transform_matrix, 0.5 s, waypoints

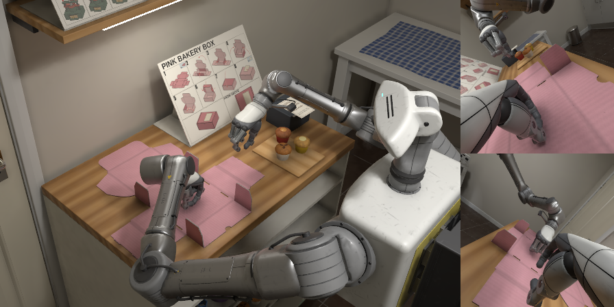R 640 -195 956, 1 29 -96, 1 96 29, 12, tips 16 31 122, 18 71 124, 7 47 80, -11 44 71. L 643 21 865, 0 -5 -100, -3 100 -5, 0, tips 19 -43 122, 20 -55 122, 7 -47 79, -11 -43 70. Base. Camera -237 875 2040, 51 -59 -62, -74 -67 3
right matrix: -1.000 0.013 0.014 0.640 0.017 0.957 0.290 -0.195 -0.010 0.290 -0.957 0.956; gripper: 0.012; thumb: 0.016 0.031 0.122; index: 0.018 0.071 0.124; middle: 0.007 0.047 0.080; ring: -0.011 0.044 0.071
left matrix: -1.000 -0.027 0.005 0.643 -0.027 0.998 -0.052 0.021 -0.003 -0.052 -0.999 0.865; gripper: 0.000; thumb: 0.019 -0.043 0.122; index: 0.020 -0.055 0.122; middle: 0.007 -0.047 0.079; ring: -0.011 -0.043 0.070
base: 0.000 0.000 0.000

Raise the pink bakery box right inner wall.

right matrix: -1.000 0.010 0.003 0.627 0.010 0.981 0.195 -0.230 -0.001 0.195 -0.981 0.887; thumb: 0.016 0.030 0.122; index: 0.017 0.071 0.124; middle: 0.007 0.047 0.081; ring: -0.011 0.044 0.072
left matrix: -1.000 -0.026 0.002 0.643 -0.026 0.998 -0.049 0.023 -0.001 -0.049 -0.999 0.851; thumb: 0.022 -0.070 0.108; index: 0.025 -0.031 0.106; middle: 0.007 -0.047 0.072; ring: -0.011 -0.044 0.064
